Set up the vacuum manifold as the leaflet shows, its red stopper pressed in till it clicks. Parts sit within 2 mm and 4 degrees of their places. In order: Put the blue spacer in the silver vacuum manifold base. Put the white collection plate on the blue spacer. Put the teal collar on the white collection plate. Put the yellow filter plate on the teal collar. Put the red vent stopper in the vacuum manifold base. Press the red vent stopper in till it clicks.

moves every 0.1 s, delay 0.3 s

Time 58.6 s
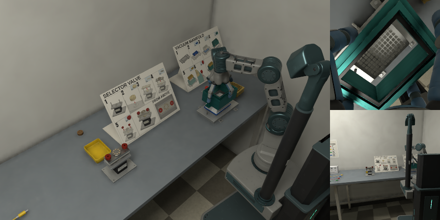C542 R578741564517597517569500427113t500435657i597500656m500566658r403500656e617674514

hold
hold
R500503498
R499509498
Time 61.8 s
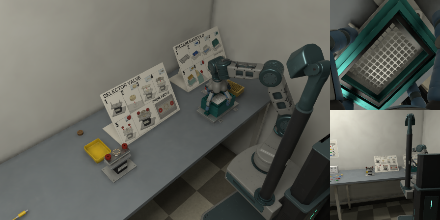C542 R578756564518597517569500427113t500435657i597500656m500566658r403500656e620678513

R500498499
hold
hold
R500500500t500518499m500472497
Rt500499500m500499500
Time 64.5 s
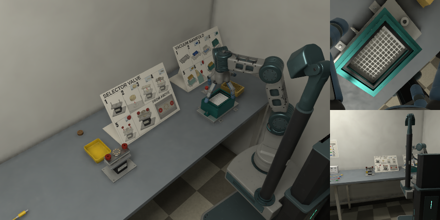C542 R580740568516597517569501428145t500418657i624500638m500582658r376500638e618673515

R503499505
R501500502
R501500501
hold
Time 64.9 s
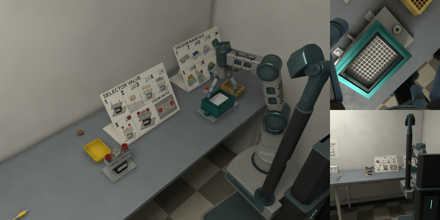C542 R583738572517597517569500428145t500418657i624500638m500582658r376500638e617673517

hold
Rt500503500i494500505m500497500r513500510
Ri486500511r517500513
Ri486500511m500497500r517500512
Ri486500510r518500511
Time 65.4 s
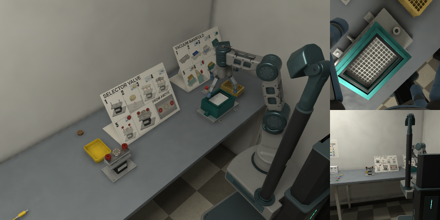C542 R583738572518597517569500427145t500418657i624500638m500582658r376500638e617673517

Ri490500506r519500510
Rr519500509
Ri495500502r519500507
Ri495500502r520500506
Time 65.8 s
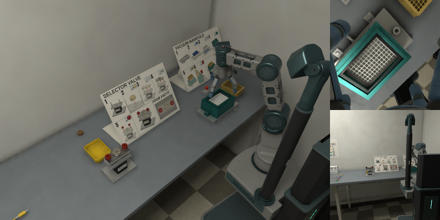C542 R583738572518597517569500427139t500421657i609500650m500579658r397500653e617673517

Rr520500505
Ri498500501r520500504
Rr520500503
Rr520500502
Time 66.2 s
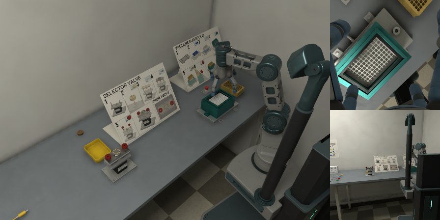C542 R583738572518597517569500427139t500421657i601500654m500579658r419500662e617673517

R501499501r520500500
R504495507502500499500r520500499
R508490515504499496500r520500498
R512486525506498494500r520500497
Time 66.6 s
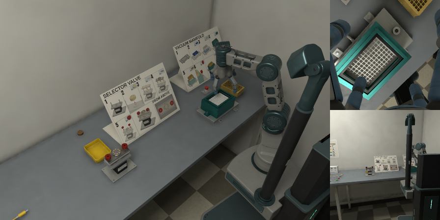C542 R583738572518597517569500428139t500421657i600500654m500579658r442500665e617673517

R517487532508498492500r520500496e481496504
R523493538509498490500r519500495e486496502
R525501541510498489500r519500494e492498504
R525515540509498491500r518500493e502501507
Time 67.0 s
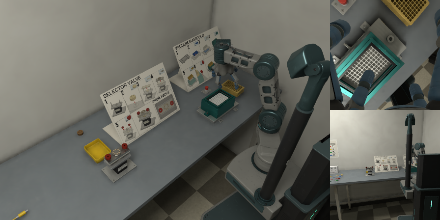C542 R587733580522595524570501429139t500421657i600500654m500579658r465500663e611672518

R523528536507498493500r518500492
R518532526505498496500r517500491
R512530516r517500490
R507524509502499500500r516500489
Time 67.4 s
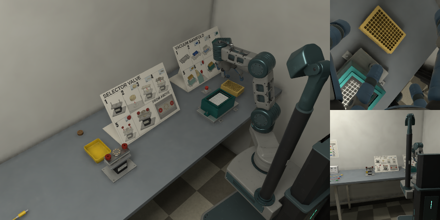C542 R598736597534587535572500431139t500421657i600500654m500579658r487500657e610672522

R504517505r515500488
R502510503501500500500r514500487
R502505501r511500488
R501503501r508500490
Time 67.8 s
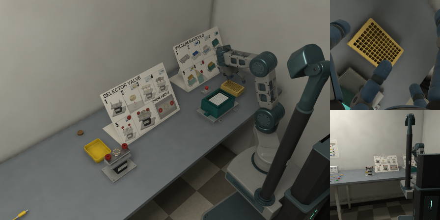C542 R603747604536585538573500432139t500421657i600500654m500579658r507500645e612673524

Rr505500492
R500500500r504500493
Rr503500493
R501501500r502500493
